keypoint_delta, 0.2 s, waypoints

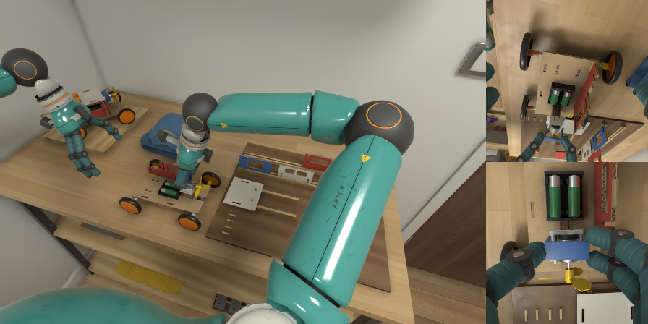R -135 496 442, -28 95 15, 25 -8 96, 32, tips 0 -25 145, 12 24 146, -12 24 146. L -346 457 484, 34 94 -3, 11 -1 99, 120, tips 0 69 145, 12 -68 146, -12 -68 146. Base. Camera 621, 2 71 71, 100 -3 0

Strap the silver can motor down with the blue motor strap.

R499507494506500522498500493t500509497i500493499m500492498 L500500500500501496501500505t500500500i500500500m500500500 B500500500
